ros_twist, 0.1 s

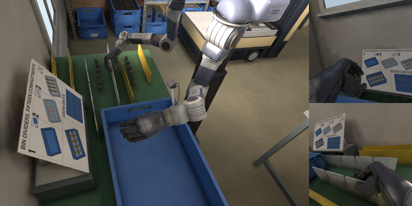R 435 -228 95, 6 74 -67, 99 5 14, 0, tips 15 37 124, 21 53 126, 4 52 124, -13 49 122, -28 49 109. L 468 365 343, 59 -41 -69, -79 -44 -41, 25, tips 15 -27 124, 21 -67 125, 4 -67 125, -12 -67 122, -28 -70 109. Base. Camera 550 730 905, -28 -59 -76, -95 30 11

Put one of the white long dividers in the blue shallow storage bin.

right_twist: {linear: {x: 0.002, y: -0.002, z: 0.089}, angular: {x: 0.00, y: 0.00, z: 0.00}}
right_gripper: {position: 0.000}
right_thumb: {thumb_x: 0.000, thumb_y: 0.000, thumb_z: 0.000}
right_index: {index_x: 0.000, index_y: 0.000, index_z: 0.000}
right_middle: {middle_x: 0.000, middle_y: 0.000, middle_z: 0.000}
right_ring: {ring_x: 0.000, ring_y: 0.000, ring_z: 0.000}
right_little: {little_x: 0.000, little_y: 0.000, little_z: 0.000}
left_twist: {linear: {x: 0.000, y: 0.000, z: 0.000}, angular: {x: 0.00, y: 0.00, z: 0.00}}
left_gripper: {position: 0.024}
left_thumb: {thumb_x: 0.000, thumb_y: 0.000, thumb_z: 0.000}
left_index: {index_x: 0.000, index_y: 0.000, index_z: 0.000}
left_middle: {middle_x: 0.000, middle_y: 0.000, middle_z: 0.000}
left_ring: {ring_x: 0.000, ring_y: 0.000, ring_z: 0.000}
left_little: {little_x: 0.000, little_y: 0.000, little_z: 0.000}
cmd_vel: {linear: {x: 0.000, y: 0.000}, angular: {z: 0.00}}
